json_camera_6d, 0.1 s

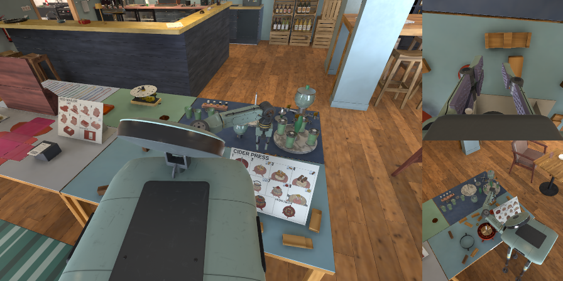R 291 31 1269, 6 75 66, 97 13 -22, 32. Base. Camera 952, -4 -79 -62
{"arm": {"position": [0.291, 0.031, 1.269], "rotation": [0.250, -0.649, 0.718, 0.967, 0.125, -0.224], "gripper": 0.032}, "base": [0.000, 0.000, 0.000]}

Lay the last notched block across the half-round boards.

{"arm": {"position": [0.327, 0.045, 1.298], "rotation": [0.231, -0.696, 0.680, 0.971, 0.124, -0.203], "gripper": 0.032}, "base": [0.000, 0.000, 0.000]}
